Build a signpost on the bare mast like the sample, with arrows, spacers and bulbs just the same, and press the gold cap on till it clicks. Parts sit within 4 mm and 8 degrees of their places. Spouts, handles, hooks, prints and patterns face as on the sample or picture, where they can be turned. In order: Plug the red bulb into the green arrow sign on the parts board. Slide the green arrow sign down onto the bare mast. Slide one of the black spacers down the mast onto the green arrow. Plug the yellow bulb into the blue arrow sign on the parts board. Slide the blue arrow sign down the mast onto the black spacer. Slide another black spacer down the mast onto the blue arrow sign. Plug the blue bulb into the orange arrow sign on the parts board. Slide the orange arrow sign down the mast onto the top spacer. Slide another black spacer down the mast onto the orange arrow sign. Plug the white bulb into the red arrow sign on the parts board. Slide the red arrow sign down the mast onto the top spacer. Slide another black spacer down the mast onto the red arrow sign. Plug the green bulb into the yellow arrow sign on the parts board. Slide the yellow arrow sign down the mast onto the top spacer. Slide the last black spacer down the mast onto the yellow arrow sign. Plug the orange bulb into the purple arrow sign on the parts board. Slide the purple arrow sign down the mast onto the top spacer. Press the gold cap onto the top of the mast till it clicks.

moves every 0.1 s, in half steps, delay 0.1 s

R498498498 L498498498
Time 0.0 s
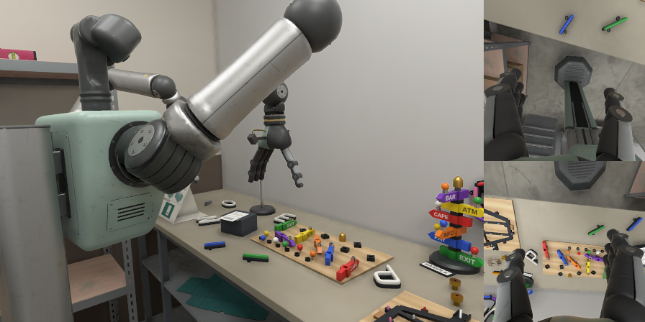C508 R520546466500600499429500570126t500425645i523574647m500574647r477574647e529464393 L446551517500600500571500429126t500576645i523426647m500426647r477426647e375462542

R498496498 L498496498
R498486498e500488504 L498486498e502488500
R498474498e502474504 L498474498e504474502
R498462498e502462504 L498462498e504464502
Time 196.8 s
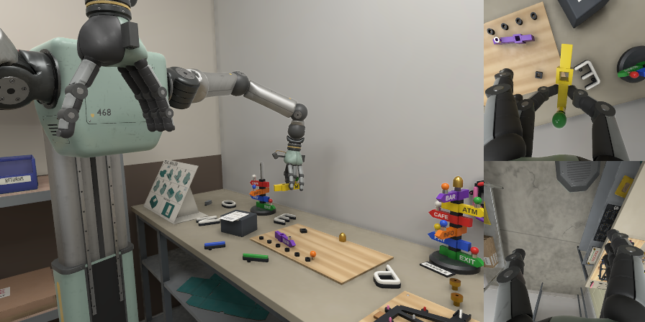C508 R452504369499600500563501577126t500425645i523574647m500574647r477574647e379422353 L546574590483599496482500598008t500512644i523416643m500486646r477422645e494467585

L462422581500538500500i500503501e474448505
L464424583500540500500e476444499
L462424585500542500500i500504502e482440493
L464428587500544500500i500504502e488442486
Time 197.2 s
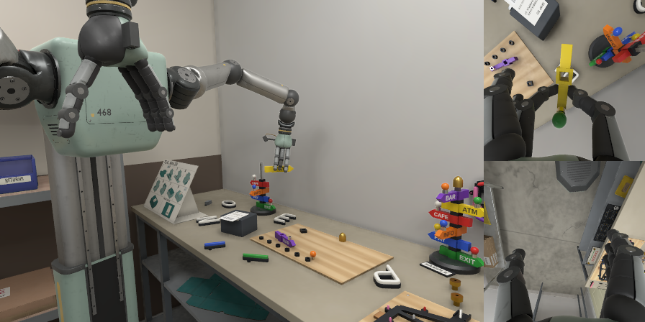C508 R452504369499600500563501577126t500425645i523574647m500574647r477574647e379422353 L539557609483599501512501599008t500512644i523418643m500486646r477423645e487455587

L464432589502546500500e492448484
L470444589502546500500
L476456589500546500500
L486478580500544500500
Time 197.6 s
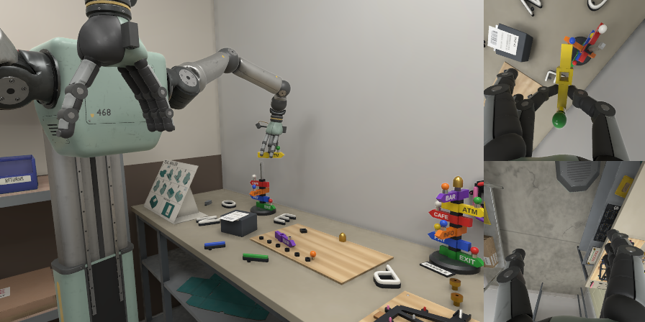C508 R452504369499600500563500577126t500425645i523574647m500574647r477574647e380422353 L533545626484598507541500591008t500512644i523421645m500486646r477423645e484444584

L496498568502540500500
L504518558502536500500
L511528548500532500500
L511526532500522500500
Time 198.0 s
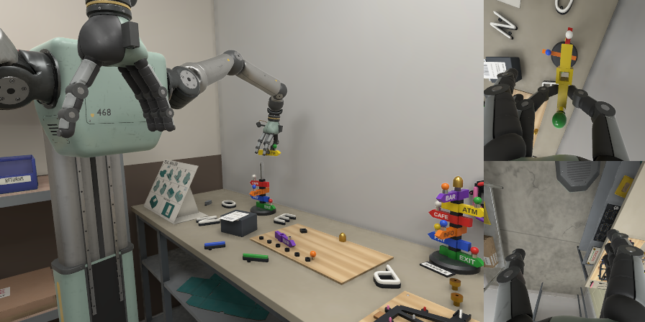C508 R452504369499600500563500577126t500425645i523574647m500574647r477574647e380422353 L532546643486598511569501573008t500512644i523422645m500486646r477423645e489447582

L507518518502512498500
L500508508502506498500
L498504504500504498500
hold
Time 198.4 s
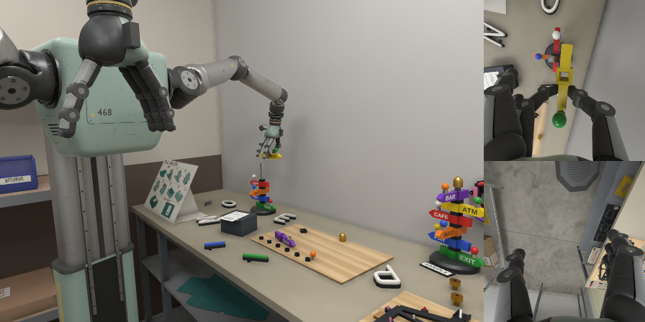C508 R452504369499600500563501577126t500425645i523574647m500574647r477574647e379422353 L534550647488598513575501566008t500512644i523422645m500486646r477423645e492452583

hold
L498498500
hold
hold
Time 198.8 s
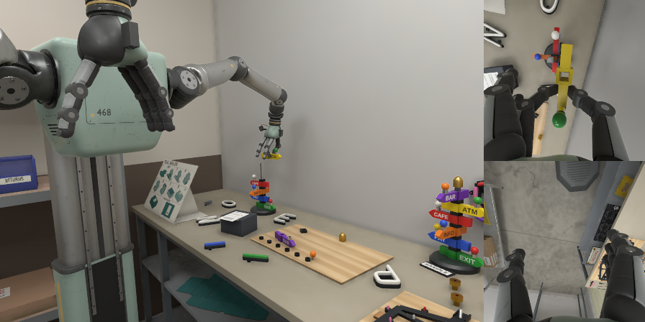C508 R452504369499600500563501577126t500425645i523574647m500574647r477574647e379422353 L534550648489599512575500566008t500512644i523422645m500486646r477423645e492453583

hold
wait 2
L486500498
L474504497
L464504495t500471483m500547463
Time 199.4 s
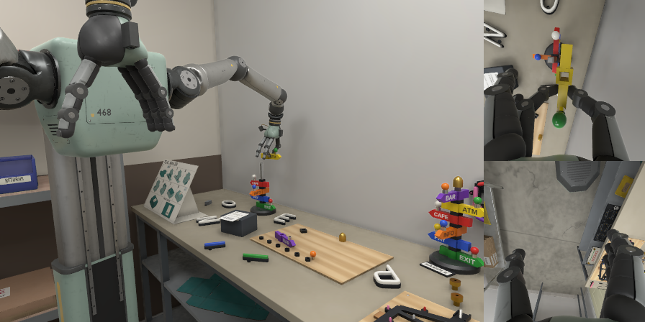C508 R452504369499600500563501577126t500425645i523574647m500574647r477574647e379422353 L534550647488599513575500566008t500512644i523422645m500486646r477423645e491452583

L460506493
L462508493498500498500
L470512495
L484516496
